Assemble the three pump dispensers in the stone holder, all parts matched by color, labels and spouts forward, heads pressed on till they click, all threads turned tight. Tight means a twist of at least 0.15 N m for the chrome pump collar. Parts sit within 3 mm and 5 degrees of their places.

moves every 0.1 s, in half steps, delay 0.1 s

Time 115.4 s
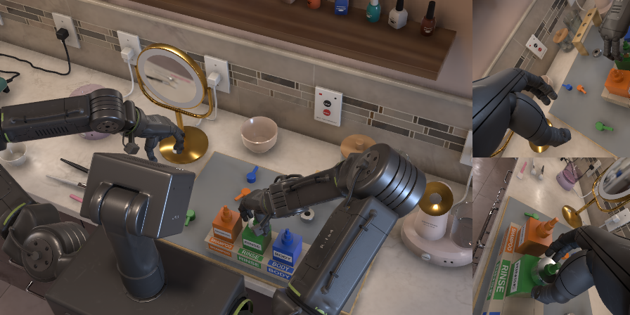C549 R489797464500600500435500576044t513511605i520568606m505568606r492534556l482533550e541698411 L442762488500600500416500446044t513489605i520433606m505433605r492466556l482467549e348721460

R501498497500472500500e484496508
R502500495500474500500
R504502494497472499500
R505502496499468498500
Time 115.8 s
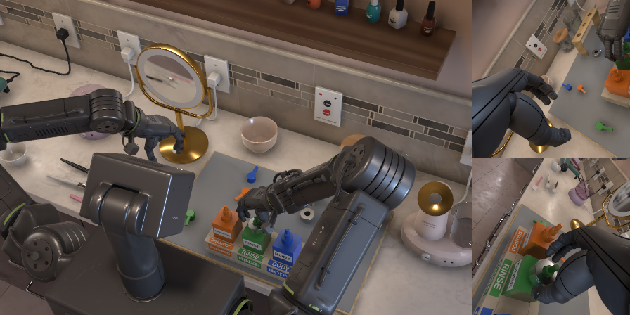C549 R489796464499600501423499564044t513511605i520568606m505568606r492534556l482533550e538696412 L442762488500600500416500446044t513489605i520433606m505433605r492466556l482467549e349721460

R502498499499446498500
R499498498500420500500
R499498496500398500500e514556525
R501500497501390502500e524580527
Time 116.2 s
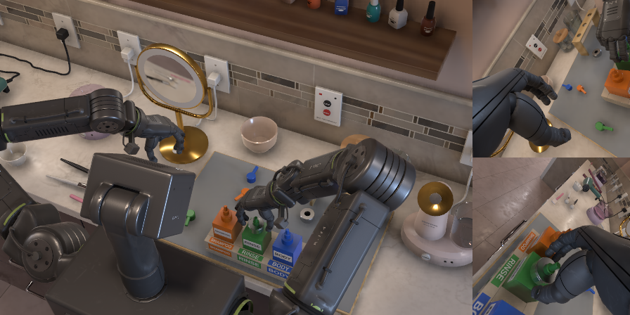C549 R489796464500600500407500537044t513511605i520568606m505568606r492534556l482533550e539699414 L442762488500600500416500446044t513489605i520433606m505433605r492466556l482467549e348721460

R505500496500388500500e521594531
R507500497500394500500e503590535
R505500496499424498500e494564528
hold
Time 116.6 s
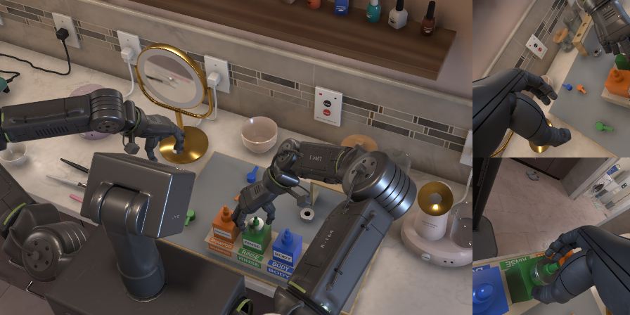C549 R489796464500600500404500471044t513511605i520568606m505568606r492534556l482533550e542713419 L442762488500600500416500446044t513489605i520433606m505433605r492466556l482467549e348721460

R499498496500488500500
hold
hold
R503500497500502500500t499502500i500497500m500497500
